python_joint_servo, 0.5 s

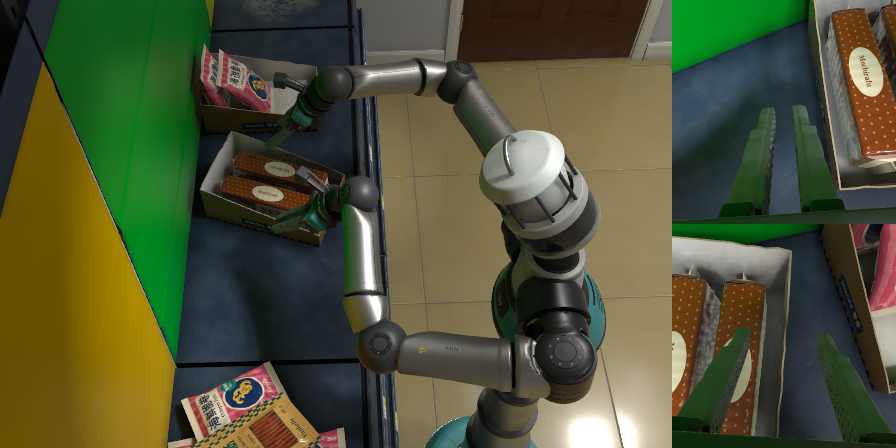R joints 96 73 -79 95 -110 79 41, 505 -425 1335, 56 -20 -81, -34 -94 0, 56. L joints 84 -5 -70 87 -140 90 61, 491 -186 1334, 67 -25 -69, -35 -93 -1, 14. Torso joints 482. Camera 358 757 2643, 2 -58 -81, -100 2 -3
right.servo_j([1.680, 1.282, -1.384, 1.659, -1.929, 1.375, 0.714])
right.gripper.move(0.056)
left.servo_j([1.463, -0.094, -1.218, 1.511, -2.446, 1.568, 1.060])
left.gripper.move(0.014)
torso.move(0.482)

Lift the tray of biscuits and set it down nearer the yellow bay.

right.servo_j([1.677, 1.281, -1.386, 1.659, -1.930, 1.372, 0.716])
left.servo_j([1.572, -0.296, -1.350, 1.159, -2.394, 1.369, 1.091])
torso.move(0.483)
